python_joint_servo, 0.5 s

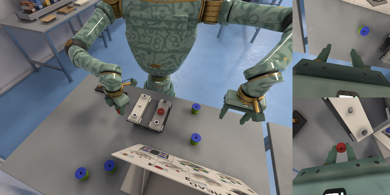R joints 75 23 -74 90 110 -118 -45, 498 -97 104, 1 0 -100, 54 84 1, 28. L joints 113 61 -115 99 124 -94 57, 480 360 167, 0 1 -100, -13 -99 -1, 62. Torso joints 352. Base. Camera 855 129 655, -63 -17 -76, -24 97 -3
right.servo_j([1.306, 0.410, -1.296, 1.571, 1.915, -2.063, -0.784])
right.gripper.move(0.028)
left.servo_j([1.970, 1.057, -2.007, 1.726, 2.167, -1.639, 0.986])
left.gripper.move(0.062)
torso.move(0.352)
base.move(0.000, 0.000, 0.000)

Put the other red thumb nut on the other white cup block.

right.servo_j([1.380, 0.289, -1.300, 1.688, 2.084, -2.219, -1.191])
right.gripper.move(0.012)
